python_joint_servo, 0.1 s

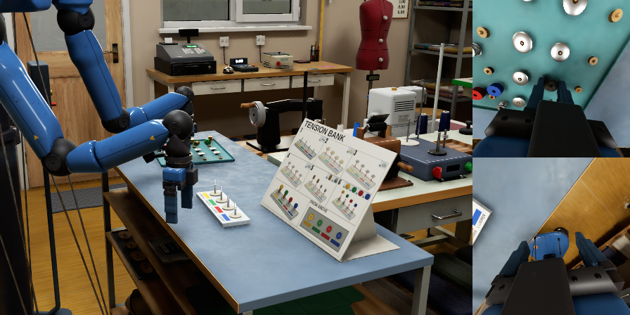R joints -9 23 91 0 -114 9, 555 -139 102, 0 0 -100, 0 -100 0, 94. L joints 63 15 89 0 -104 -26, 284 610 24, 0 0 -100, 59 -81 0, 29. Torso joints 745. Base. Camera 1058 -1392 652, -26 92 -29, 96 27 1
right.servo_j([-0.159, 0.403, 1.587, 0.000, -1.990, 0.159])
right.gripper.move(0.094)
left.servo_j([1.094, 0.254, 1.558, 0.001, -1.812, -0.461])
left.gripper.move(0.029)
torso.move(0.745)
base.move(0.000, 0.000, 0.000)

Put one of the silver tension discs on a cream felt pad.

left.servo_j([1.094, 0.259, 1.585, 0.001, -1.843, -0.461])
left.gripper.move(0.022)
